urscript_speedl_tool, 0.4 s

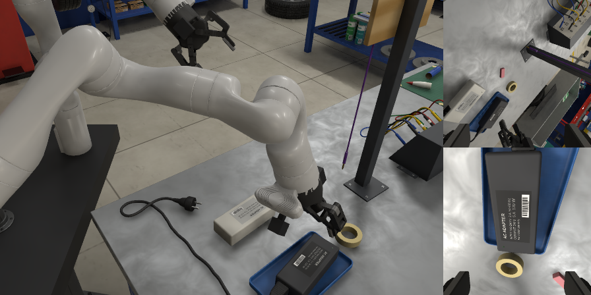R 180 596 523, 33 93 12, -72 17 68, 85. L -12 406 867, 68 66 -32, 72 -68 12, 85. Camera 730, 0 61 79, 100 0 0

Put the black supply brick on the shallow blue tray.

speedl(in_tool([0.007, 0.006, -0.062, 0.14, -0.19, 0.00]), a=5) # right
rq_move(0) # right
speedl(in_tool([0.000, 0.000, 0.000, 0.00, 0.00, 0.00]), a=5) # left
rq_move(1) # left
